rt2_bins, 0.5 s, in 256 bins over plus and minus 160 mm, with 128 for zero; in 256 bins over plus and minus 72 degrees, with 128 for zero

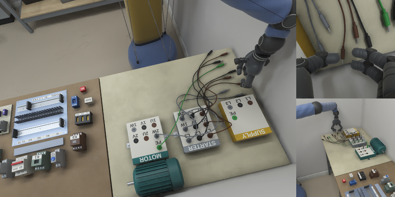R 913 218 57, -1 2 -100, -90 44 2, 22, tips 0 -23 159, 15 22 160, -15 22 160. Camera 1202 -290 846, -40 4 -92, 31 95 -9

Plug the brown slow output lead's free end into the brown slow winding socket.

0 131 129 113 132 127 128 222 128 128 128 128 127 128 128 127 128
